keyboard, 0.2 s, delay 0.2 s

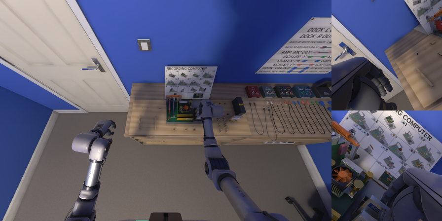R 288 811 384, 0 100 4, -2 -4 100, 5, tips 14 35 124, 21 56 125, 5 55 125, -12 43 56, -28 40 51. L -330 680 172, 0 100 0, 3 0 -100, 21, tips 15 -29 125, 22 -65 125, 5 -64 125, -11 -40 66, -27 -37 59. Base. Head 0 66. Camera 926, 0 91 41, 100 0 0

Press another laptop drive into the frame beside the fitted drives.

R> r6 s1 z7 thumb 0 -3 1 index 0 4 0 middle 0 3 0 L> x1
